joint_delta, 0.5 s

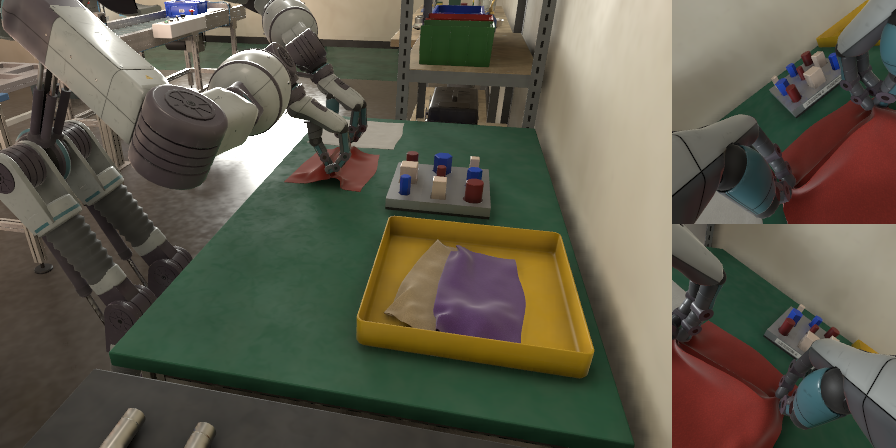R joints 86 26 -90 123 -155 94 -90, 553 86 848, -1 0 -100, 100 7 -1, 0, tips 21 66 149, 32 80 154, 6 66 150. L joints 74 75 -78 131 30 -55 65, 557 282 845, 2 -1 -100, -99 14 -2, 0, tips 20 -52 151, 31 -62 154, 4 -61 153. Torso joints 470. Base. Camera 840 -1034 1303, -20 86 -47, 97 23 0

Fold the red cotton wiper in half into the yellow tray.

Rt504523487i498478492m501498498 L502501502502505498497500t506468484i497523488m502509495
